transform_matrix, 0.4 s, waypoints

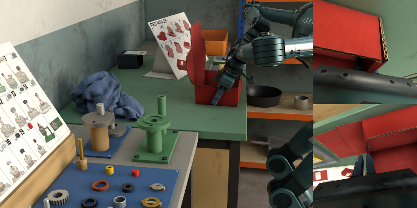R 391 -83 98, 53 -1 -85, 3 100 0, 9. L 437 168 19, 44 -1 -90, 2 100 0, 9. Base. Camera 309 1572 523, 23 -91 -34, -97 -24 -3
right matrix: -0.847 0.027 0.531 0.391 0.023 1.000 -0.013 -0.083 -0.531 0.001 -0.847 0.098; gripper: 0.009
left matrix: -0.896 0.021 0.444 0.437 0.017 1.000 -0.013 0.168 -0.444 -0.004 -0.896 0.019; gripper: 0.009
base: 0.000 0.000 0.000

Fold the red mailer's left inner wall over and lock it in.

right matrix: -0.994 0.035 0.102 0.423 0.035 0.999 0.002 -0.154 -0.102 0.006 -0.995 0.089; gripper: 0.000
left matrix: -0.890 0.024 0.456 0.444 0.022 1.000 -0.011 0.185 -0.456 0.000 -0.890 0.016; gripper: 0.005
